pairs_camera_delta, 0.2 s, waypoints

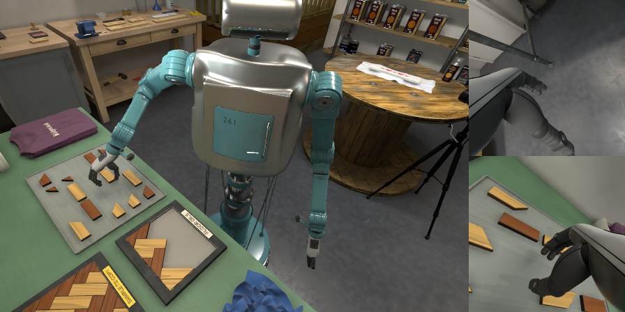R -519 99 1062, -6 75 66, -88 27 -39, 48, tips 15 15 124, 24 78 126, 7 78 125. L 359 449 1200, 25 51 82, 22 -85 47, 96, tips 15 12 123, 21 -106 124, 4 -106 125. Base. Camera 1680, 7 -75 -66

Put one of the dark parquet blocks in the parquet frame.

R: position x=-41 y=-34 z=+35 rotation rx=+0.4 ry=-4.1 rz=-3.6 grip=+1 thumb thumb_x=+0 thumb_y=+0 thumb_z=+0 index index_x=+0 index_y=+0 index_z=+0 middle middle_x=+0 middle_y=+0 middle_z=+0 | L: position x=+0 y=+0 z=+0 | base forward=+0 left=+0 turn_left=+0.0
